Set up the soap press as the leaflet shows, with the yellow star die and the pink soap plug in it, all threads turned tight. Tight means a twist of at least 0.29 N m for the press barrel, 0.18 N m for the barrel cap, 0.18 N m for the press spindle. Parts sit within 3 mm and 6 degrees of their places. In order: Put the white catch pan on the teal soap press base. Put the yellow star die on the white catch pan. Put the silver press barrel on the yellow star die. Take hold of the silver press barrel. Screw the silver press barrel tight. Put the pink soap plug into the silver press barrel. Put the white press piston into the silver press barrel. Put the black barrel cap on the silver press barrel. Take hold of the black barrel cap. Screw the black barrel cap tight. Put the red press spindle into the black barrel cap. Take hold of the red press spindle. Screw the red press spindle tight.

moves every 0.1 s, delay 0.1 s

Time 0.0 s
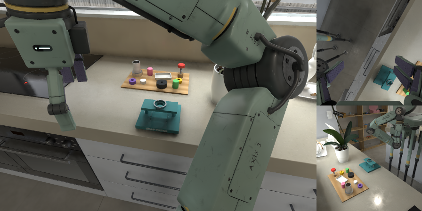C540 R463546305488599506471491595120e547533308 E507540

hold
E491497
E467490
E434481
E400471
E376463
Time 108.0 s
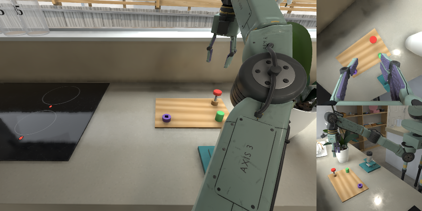C537 R560555391501600504582502443060e549537310 E516537

R510507503497494500500e475501514
R515518505500491499500e500503503
R517534507500488499500e524507492
R516548505499490500500e537509485
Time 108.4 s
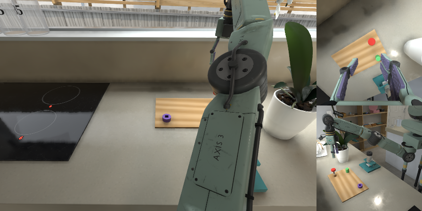C537 R564559393500600501588500452060e543538314 E516537

R509550504500493501500e536508483
R504541501
R501528500500499500500
R500513500
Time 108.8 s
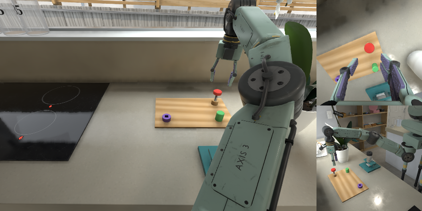C537 R569579394500600500592500462060e556541308 E516537

R500504500
hold
hold
R503509506
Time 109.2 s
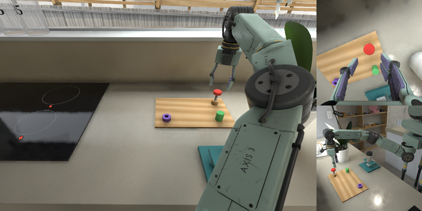C537 R569582394500600500593500462060e558542307 E516537

R505519512
R505527513
R504530511
R503525506
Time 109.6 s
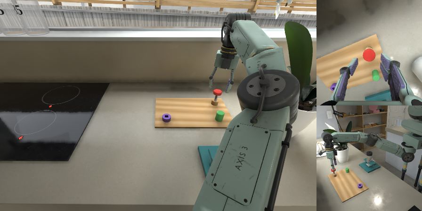C537 R570589398500600499593500462060e556547311 E516537

R501519502501499500500
R500513500
R500510500
R499507501
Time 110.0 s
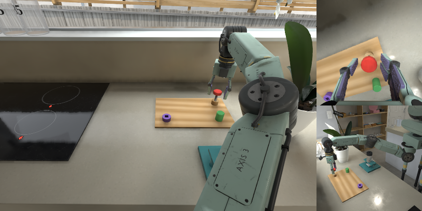C537 R571598399500600500593500463060e559550311 E516537

R500503500
hold
hold
R500499500500500500460
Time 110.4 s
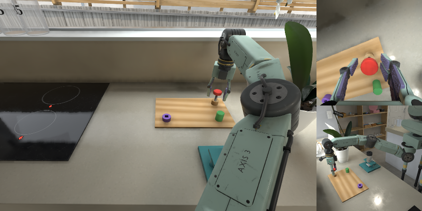C537 R571600400500600500593500463060e560551311 E516537

R500500500500500500460
R500500500500500500460
R500500500500500500460
R500500500500500500460
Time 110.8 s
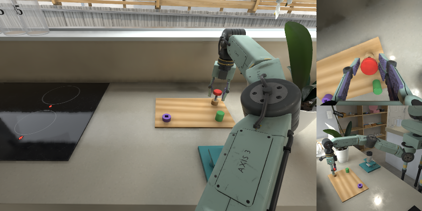C537 R571599400500600500593500463045e560551311 E516537

R500500500500500500463
hold
hold
hold
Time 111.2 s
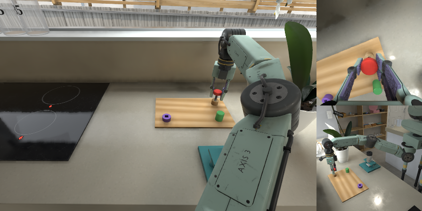C537 R571599400500600500593500463035e560551311 E516537

hold
R500488500
R500475499
R499462498500499500500
R499455494500497500500
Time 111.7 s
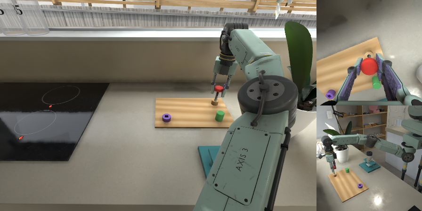C537 R571593399500600500593500463035e558549311 E516537

R499450483500491500500
R499448472499485500500
R499451461499480500500
R498459455499477500500e525475458
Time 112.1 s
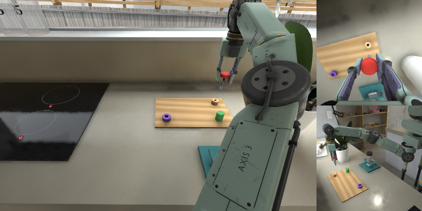C537 R571571391500600500598500478035e555540308 E516537

R498468451499475501500e532486455
R498472448499473501500e533493455
R498477447499473501500e529496455
R498481446499473501500e524497455
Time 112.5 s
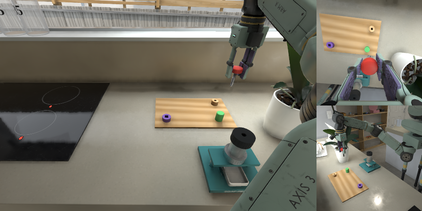C537 R570558370501600501599499515035e568533289 E516537

R498485445499472501500
R498489446499472501500
R498492446498472501500
R498495455498476501500
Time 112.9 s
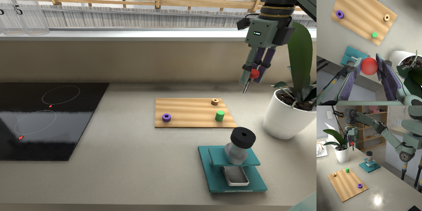C537 R569552348500600501585499553035e577531269 E516537

R499498474499486500500
hold
hold
hold
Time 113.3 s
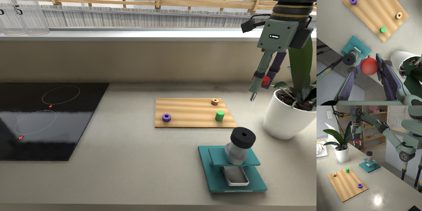C537 R569551338500600500575500567035e581532259 E516537

R497504499500489501500e502502498
R495509498500477501500e505506498
R493512497500469500500e507510498
R492512495500464500500e508512498
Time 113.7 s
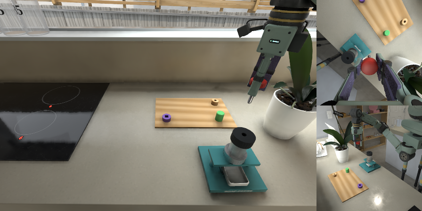C537 R567553338500600500558500581035e582534259 E516537

R491510492500460500500e507510496
R490509490499456501500e507510495
R491508488499456501500e506508493
R492505487500457500500e505506491
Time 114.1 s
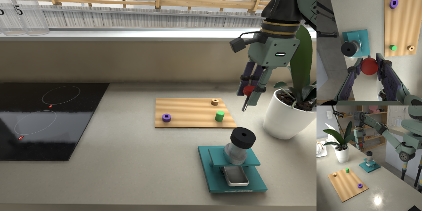C537 R563558334500600500502500600035e585538258 E516537

R493503486500458500500e504504490
R494502486499460500500e503503490
R496502487499465501500e502502490
R498501490500473501500e501501491
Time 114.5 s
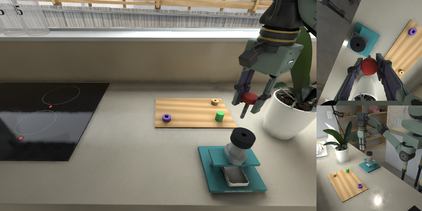C537 R560560328500600500445501583035e587540254 E516537

R500500494500484500500e500500494
hold
hold
hold
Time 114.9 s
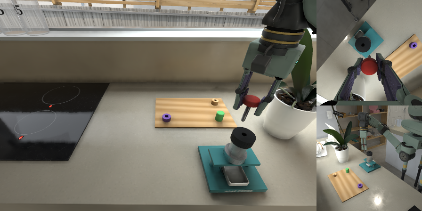C537 R560559326500600500429500571035e587540251 E516537

R497500487
R493501475
R493504474
R495507480
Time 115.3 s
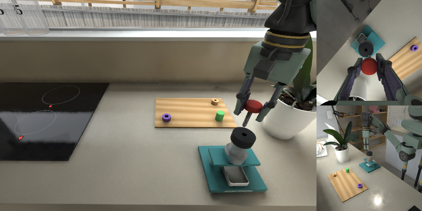C537 R559560320501600500430500571035e588541247 E516537

R497509490499500501500
R499508497
R500505500
R500502500
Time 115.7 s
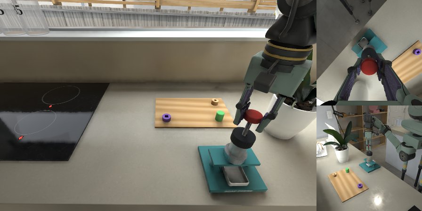C537 R558563316500600499430500571035e589544242 E516537

hold
hold
R500501500500522500500e498496496
R500501500500543500500e497494495
R500501500500552500500e500500499
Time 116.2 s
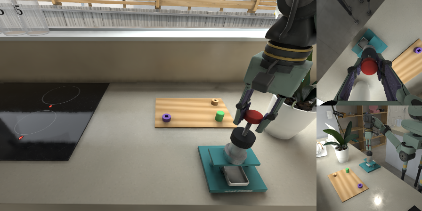C537 R558563316500600500439500579035e589543242 E516537

R500501500500552500500e501502501
R500501500500553500500e501501500
R500501500500554500500e500500499
R500501500500553500500e499499499
